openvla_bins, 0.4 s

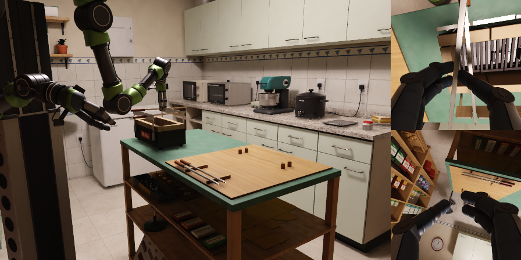R -256 -22 884, 77 52 36, -52 19 83, 15, tips 0 -17 145, 12 16 146, -12 16 147. L -185 -122 1664, 6 99 9, -31 -7 95, 1, tips 0 9 143, 12 -9 146, -12 -9 146. Base. Camera 440, -2 -98 -20

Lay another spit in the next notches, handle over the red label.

128 128 129 128 128 128 32 128 128 128 128 128 128 128 128 128 105 120 172 127 98 122 0 128 128 128 128 128 128 128 128 128 128 128 128
